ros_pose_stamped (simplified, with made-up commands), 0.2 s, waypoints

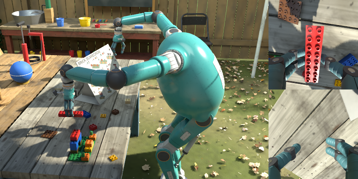R 525 -457 150, 1 0 -100, 61 79 1, 54, tips 0 -36 146, 12 35 147, -12 35 146. L 564 406 91, -1 4 -100, 20 -98 -4, 25, tips 0 21 145, 12 -21 146, -12 -22 146. Base. Camera -51 1692 887, 18 -88 -43, -98 -21 0
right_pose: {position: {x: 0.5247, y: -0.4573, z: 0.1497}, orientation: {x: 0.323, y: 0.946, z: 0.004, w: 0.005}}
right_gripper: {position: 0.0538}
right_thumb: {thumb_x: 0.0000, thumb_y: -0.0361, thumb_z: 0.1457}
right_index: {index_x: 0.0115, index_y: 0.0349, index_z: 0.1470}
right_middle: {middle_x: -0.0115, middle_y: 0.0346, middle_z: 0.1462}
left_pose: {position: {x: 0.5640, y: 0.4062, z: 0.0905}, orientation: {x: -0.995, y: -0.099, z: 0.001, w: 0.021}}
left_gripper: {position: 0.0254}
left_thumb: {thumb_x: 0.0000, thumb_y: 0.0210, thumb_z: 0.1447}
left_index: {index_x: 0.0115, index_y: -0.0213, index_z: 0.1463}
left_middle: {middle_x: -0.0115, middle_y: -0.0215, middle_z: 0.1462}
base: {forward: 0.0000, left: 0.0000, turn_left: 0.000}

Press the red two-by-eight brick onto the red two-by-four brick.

right_pose: {position: {x: 0.5247, y: -0.4572, z: 0.1496}, orientation: {x: 0.323, y: 0.946, z: 0.004, w: 0.005}}
right_gripper: {position: 0.0535}
right_index: {index_x: 0.0115, index_y: 0.0348, index_z: 0.1470}
right_middle: {middle_x: -0.0115, middle_y: 0.0349, middle_z: 0.1462}
left_pose: {position: {x: 0.5564, y: 0.4214, z: 0.1075}, orientation: {x: -0.985, y: -0.172, z: 0.007, w: 0.020}}
left_gripper: {position: 0.0106}
left_thumb: {thumb_x: 0.0000, thumb_y: -0.0054, thumb_z: 0.1322}
left_index: {index_x: 0.0115, index_y: -0.0001, index_z: 0.1383}
left_middle: {middle_x: -0.0115, middle_y: -0.0012, middle_z: 0.1385}
base: {forward: 0.0001, left: 0.0000, turn_left: 0.000}
